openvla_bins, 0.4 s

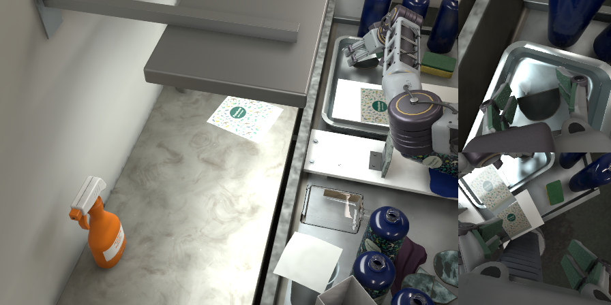R 643 -339 1238, 2 65 76, 86 -40 32, 112. L 406 -298 1536, -18 15 97, 94 -28 22, 86. Camera 1032, -1 -64 -76

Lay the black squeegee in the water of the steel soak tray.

128 128 128 128 128 128 255 128 131 133 128 128 128 173
